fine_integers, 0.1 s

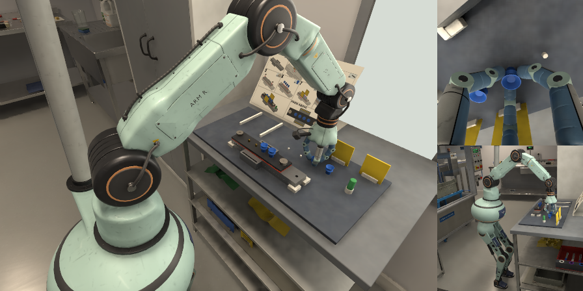R 553 -102 36, 0 0 -100, 87 50 0, 20, tips 0 -17 147, 16 10 146, -16 9 146. Base. Camera -92 -391 597, 48 62 -62, 78 -62 -2
55254,-10209,3643,15695,27164,10,2034,0,-1662,14650,1649,971,14624,-1628,928,14621,0,0,0

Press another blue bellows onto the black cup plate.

55249,-10204,3651,15696,27164,11,412,0,337,13450,-851,-529,12924,872,-472,12921,-1,0,0
